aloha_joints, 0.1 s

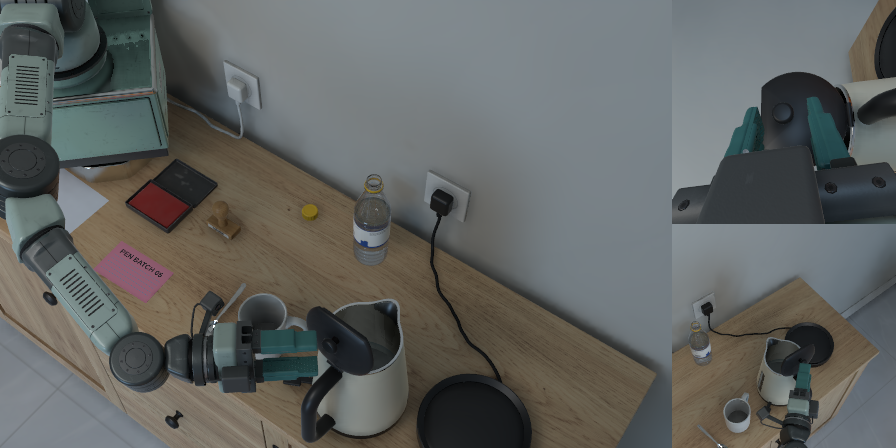R joints 9 93 73 44 21 51 -28, 667 321 274, 9 100 -1, 18 -3 -98, 44. Camera 1202 280 1309, -58 9 -81, 15 99 0
[0.152, 1.624, 1.270, 0.769, 0.368, 0.898, -0.490, 0.47]

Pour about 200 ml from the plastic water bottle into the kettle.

[0.278, 1.616, 1.275, 0.958, 0.338, 0.868, -0.610, 0.68]
